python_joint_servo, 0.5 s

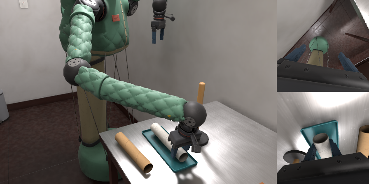R joints 50 53 -50 63 76 -96 41, 818 -641 36, -20 15 -97, -61 -79 0, 42. L joints 152 2 -140 139 -46 27 -102, 444 -8 326, 0 0 -100, 0 -100 0, 110. Torso joints 808. Camera 999 -1334 616, -42 81 -42, 88 47 1
right.servo_j([0.879, 0.926, -0.874, 1.099, 1.330, -1.675, 0.710])
right.gripper.move(0.042)
left.servo_j([2.645, 0.034, -2.452, 2.418, -0.806, 0.471, -1.779])
left.gripper.move(0.110)
torso.move(0.808)

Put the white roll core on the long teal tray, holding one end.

right.servo_j([0.874, 0.911, -0.878, 1.075, 1.323, -1.673, 0.700])
right.gripper.move(0.039)
